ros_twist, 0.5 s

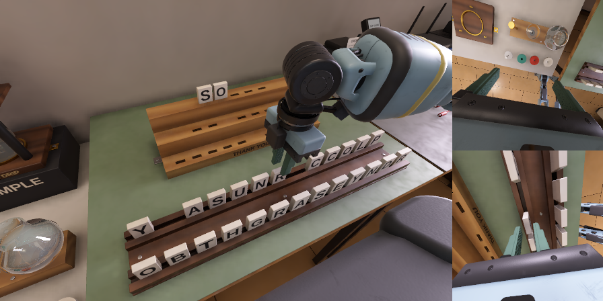R 413 -262 942, 1 0 -100, -100 1 -1, 24. L 402 381 1117, 0 0 -100, 0 -100 0, 110. Base. Head -24 46. Camera 195 -33 1290, 63 -28 -72, -41 -91 0

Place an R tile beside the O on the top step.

right_twist: {linear: {x: 0.000, y: 0.000, z: -0.058}, angular: {x: 0.00, y: 0.00, z: 0.00}}
right_gripper: {position: 0.024}
left_twist: {linear: {x: 0.000, y: 0.000, z: 0.000}, angular: {x: 0.00, y: 0.00, z: 0.00}}
left_gripper: {position: 0.110}
cmd_vel: {linear: {x: 0.000, y: 0.000}, angular: {z: 0.000}}
head: {pan: 0.00, tilt: 0.00}
